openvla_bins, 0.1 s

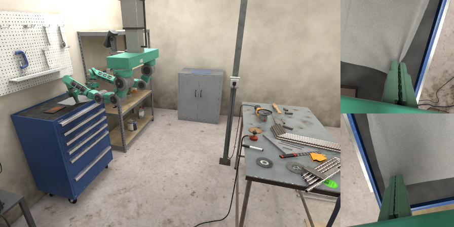R -814 -188 2105, -7 98 18, -95 -12 29, 0. L -885 -103 1911, 9 79 60, 95 12 -30, 2. Base. Camera 774, -1 -91 -40

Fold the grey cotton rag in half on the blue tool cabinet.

130 131 129 128 126 127 66 128 128 128 128 128 128 10 128 128 128
